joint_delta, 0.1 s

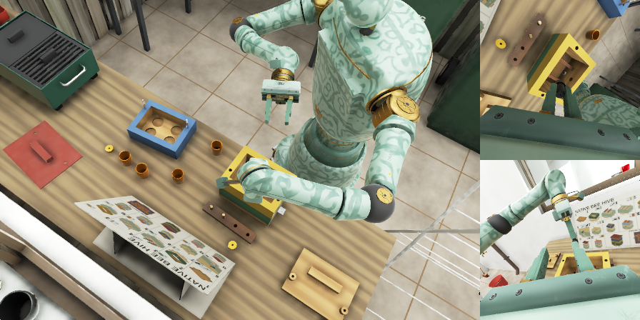R joints 78 17 -71 130 34 -60 79, 423 145 316, 44 89 -11, 88 -45 -17, 46. L joints 114 53 -91 83 -103 120 -33, 531 287 245, -18 -34 -92, -39 -84 38, 14. Torso joints 226. Base. Camera 754 658 1175, -19 -43 -88, -95 30 7

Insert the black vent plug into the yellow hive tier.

R485566516477406652425500 L521472532491548537518486 B500500500
